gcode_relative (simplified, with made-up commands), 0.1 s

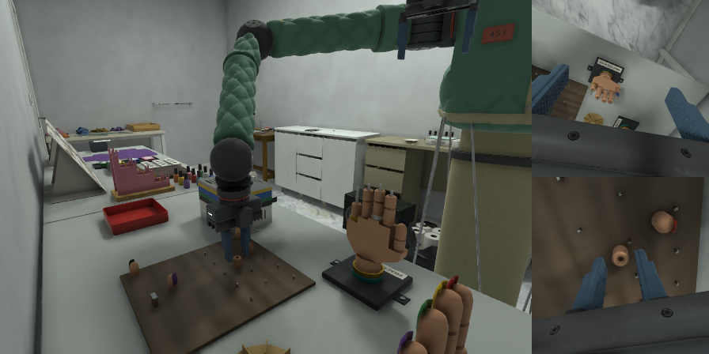R 795 -387 844, -1 0 -100, -98 19 0, 32. L 441 -134 1262, 0 0 -100, 0 100 0, 110. Base. Camera 1161 31 1167, -72 -64 -27, -66 75 -2

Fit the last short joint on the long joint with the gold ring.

T1 G91 G1 X0.0 Y0.1 Z-3.0
